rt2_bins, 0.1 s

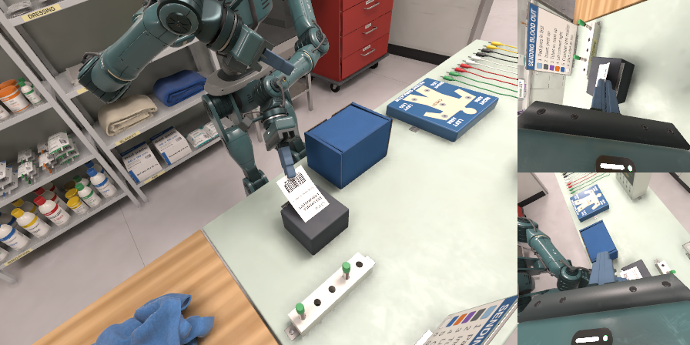R 529 -176 1177, 17 69 -71, 97 -24 0, 0. L 556 -225 942, 70 -33 -63, -67 1 -74, 0. Base. Camera 943 -471 1414, -66 29 -70, 56 80 -20

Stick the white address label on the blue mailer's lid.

0 128 128 128 128 128 128 255 125 128 141 128 128 127 255 128 128 128
